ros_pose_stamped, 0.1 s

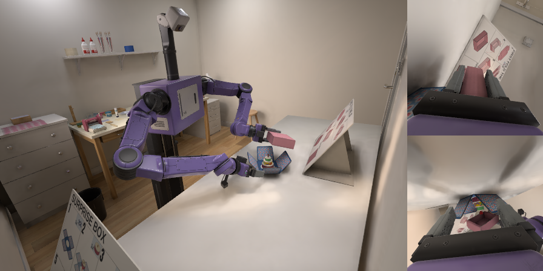R 481 -112 49, 39 78 -50, -89 45 0, 94. L 549 167 101, 92 29 -25, 17 29 94, 47. Camera 672 -899 552, -44 82 -37, 90 44 -9
right_pose: {position: {x: 0.4815, y: -0.1124, z: 0.0487}, orientation: {x: -0.455, y: 0.735, z: 0.263, w: 0.427}}
right_gripper: {position: 0.0940}
left_pose: {position: {x: 0.5488, y: 0.1668, z: 0.1015}, orientation: {x: 0.391, y: 0.687, z: 0.448, w: 0.416}}
left_gripper: {position: 0.0467}

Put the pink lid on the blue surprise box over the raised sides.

right_pose: {position: {x: 0.4891, y: -0.0957, z: 0.0486}, orientation: {x: -0.455, y: 0.736, z: 0.263, w: 0.427}}
left_pose: {position: {x: 0.5478, y: 0.1629, z: 0.0673}, orientation: {x: 0.391, y: 0.688, z: 0.447, w: 0.417}}
left_gripper: {position: 0.0354}
